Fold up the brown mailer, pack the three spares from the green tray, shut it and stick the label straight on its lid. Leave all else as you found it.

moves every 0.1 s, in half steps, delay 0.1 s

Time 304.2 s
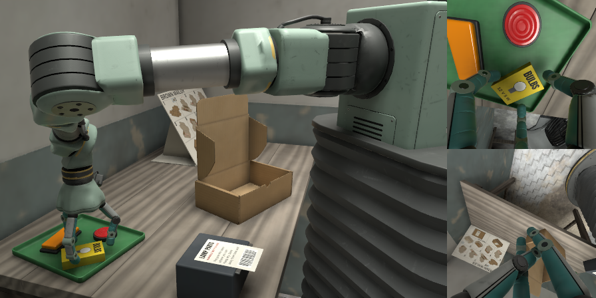C517 R614548529468591527455511411028t500534630i513512655m487507655e702502500 L427610424500600499591500541081t500548646i542476646m458476646e452514368

hold
L502500500
L502504500
L502508500
L502510500
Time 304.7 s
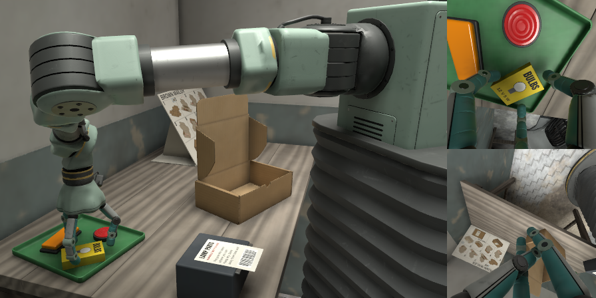C517 R614548529468591527455511411028t500534630i513512655m487507655e702502500 L427610424500600500591500541081t500548646i542476646m458476646e452514368

L502510498
L504510498
L502512498
L504512500
L502510500
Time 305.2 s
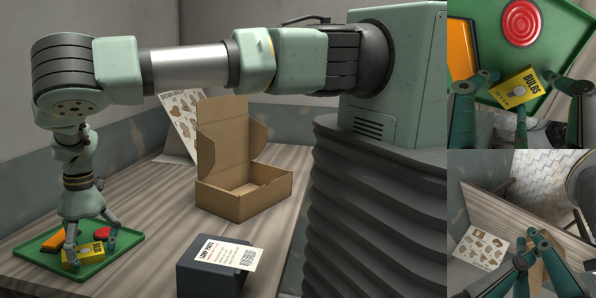C517 R614548529468591527455511411028t500534630i513512655m487507655e702502500 L427613424500600500591500541081t500548646i542476646m458476646e452515370

hold
hold
L502498498
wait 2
Lt500492500i493504500m507504500
Lt500488500i490506500m511506500
Lt500488500i490506500
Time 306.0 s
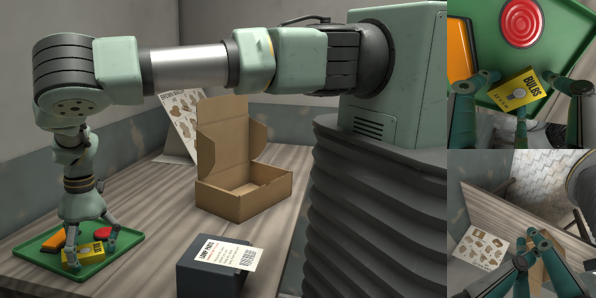C517 R614548529468591527455511411028t500534630i513512655m487507655e702502500 L427614424500600500591500541075t500545647i540477646m460477646e451515371

Lt500488500i490506500m510506500
Lt500499500i499500500m501500500
Lt500497499i494503499m506503499
Lt500495498i489505497m511506497
Lt500492497i487507496m513507496
Li488506497
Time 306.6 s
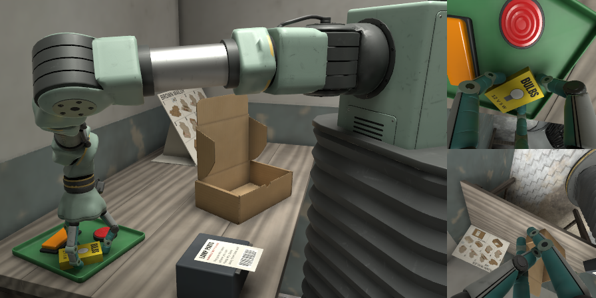C517 R614548529468591527455511411028t500534630i513512655m487507655e702502500 L427614424500600500591501541058t500535646i533481646m467482646e451515371

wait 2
L502476498
L506456501
L525434512
L552428526500496500500
L584432541500476500500
